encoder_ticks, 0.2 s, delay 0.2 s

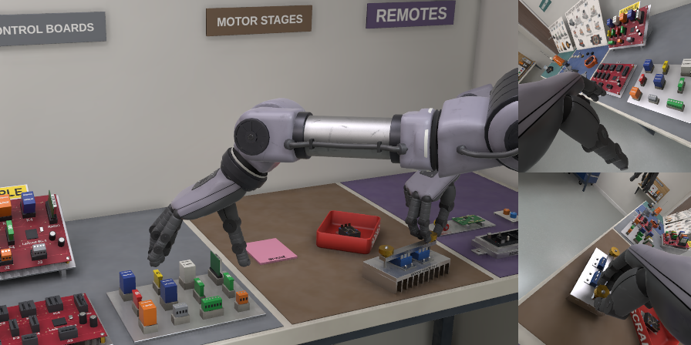R joints -25 38 93 72 -45 -62, 282 -413 935, -2 0 -100, 72 70 -1, 18, tips 14 30 124, 22 62 126, 5 63 125, -12 42 56, -28 40 52. L joints 30 -17 54 157 49 -167, 622 -17 1035, 0 0 -100, -100 0 0, 96, tips 15 12 123, 26 -105 124, 5 -106 125, -16 -106 122, -40 -102 103. Torso joints 739. Base. Camera 385 926 1483, 16 -94 -32, -99 -17 2
1768,2484,3107,2872,1535,1343,18,14,30,124,22,62,126,5,63,125,-12,42,56,-28,40,52,2388,1850,2667,3835,2611,151,96,15,12,123,26,-105,124,5,-106,125,-16,-106,122,-40,-102,103,739,0,0,2048

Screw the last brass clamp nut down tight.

1689,2343,3158,2296,1727,2091,3,16,47,119,21,52,122,5,56,122,-12,42,56,-27,40,51,2388,1850,2667,3834,2610,151,96,15,12,123,26,-105,124,5,-106,125,-16,-106,122,-40,-102,103,739,0,0,2048
